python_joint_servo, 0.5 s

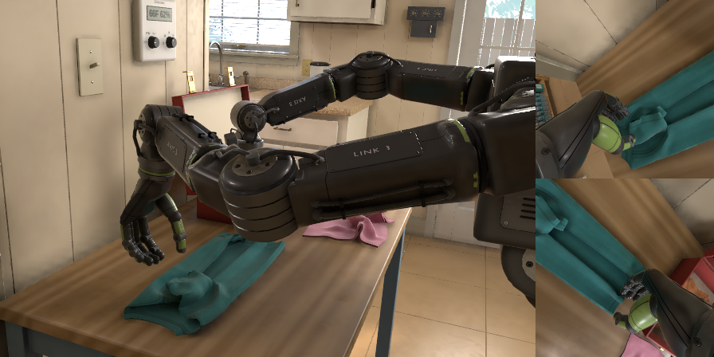R joints 95 22 -115 67 -75 72 -143, 523 -135 72, -63 -5 -78, 77 6 -63, 36, tips 15 22 124, 21 73 125, 4 72 125, -13 73 122, -28 75 110. L joints 72 20 -65 62 61 -91 40, 583 136 91, -47 -3 -88, -88 -5 47, 35, tips 14 -22 124, 21 -72 126, 4 -72 125, -12 -73 121, -27 -75 109. Torso joints 449. Base. Camera 125 838 461, 35 -89 -27, -92 -38 4
right.servo_j([1.652, 0.377, -2.003, 1.167, -1.309, 1.259, -2.493])
right.gripper.move(0.036)
right.move_thumb(0.015, 0.022, 0.124)
right.move_index(0.021, 0.073, 0.125)
right.move_middle(0.004, 0.072, 0.125)
right.move_ring(-0.013, 0.073, 0.122)
right.move_little(-0.028, 0.075, 0.110)
left.servo_j([1.263, 0.350, -1.141, 1.085, 1.058, -1.582, 0.694])
left.gripper.move(0.035)
left.move_thumb(0.014, -0.022, 0.124)
left.move_index(0.021, -0.072, 0.126)
left.move_middle(0.004, -0.072, 0.125)
left.move_ring(-0.012, -0.073, 0.121)
left.move_little(-0.027, -0.075, 0.109)
torso.move(0.449)
base.move(0.000, 0.000, 0.000)

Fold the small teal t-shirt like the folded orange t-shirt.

right.servo_j([1.759, 0.507, -2.030, 1.489, -1.523, 1.066, -2.357])
right.move_ring(-0.013, 0.073, 0.121)
right.move_little(-0.028, 0.074, 0.110)
left.servo_j([1.252, 0.405, -1.137, 1.267, 0.999, -1.453, 0.579])
left.move_thumb(0.015, -0.022, 0.124)
left.move_index(0.021, -0.071, 0.126)
left.move_ring(-0.012, -0.072, 0.121)
left.move_little(-0.027, -0.074, 0.109)
